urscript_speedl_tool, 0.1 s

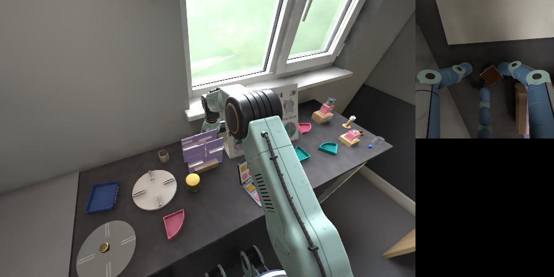R 21 639 629, 2 99 10, -27 10 -96, 45, tips 0 -30 146, 27 15 146, -27 15 147. Base. Camera 669, 0 71 71, 100 0 0

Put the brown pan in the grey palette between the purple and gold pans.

speedl(in_tool([-0.006, 0.003, 0.009, 0.00, 0.01, 0.09]), a=5)
rq_move(174)
set_thumb([0.000, 0.000, 0.000])
set_index([0.000, 0.000, 0.000])
set_middle([0.000, 0.000, 0.000])
set_base([0.000, 0.000, 0.00])
